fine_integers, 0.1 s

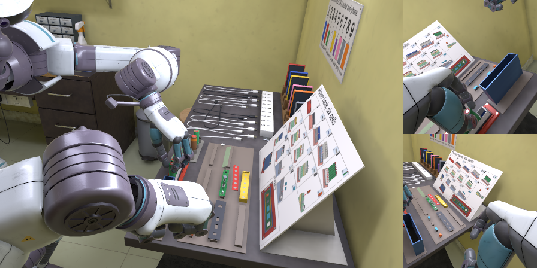R 755 -355 169, -17 25 -95, 85 52 -1, 11, tips 24 36 133, 26 80 135, 9 54 92. L 663 -37 76, 5 -3 -100, -93 35 -6, 11, tips 21 -43 153, 30 -75 154, 5 -74 155. Base. Camera 855 -712 578, -14 86 -50, 98 18 4
75494,-35538,16865,-13972,-24965,-2059,1083,2405,3592,13346,2588,8020,13540,870,5410,9242,66282,-3675,7614,-17748,25606,-830,1117,2109,-4288,15311,3041,-7522,15449,524,-7369,15460,0,0,0

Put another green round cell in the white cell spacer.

75492,-35539,16877,-13973,-24965,-2059,1086,2400,3500,13297,2579,8034,13545,870,5434,9194,66282,-3674,7601,-17761,25615,-808,1787,2108,-3882,15312,3041,-7925,15447,524,-7771,15460,3,9,-2
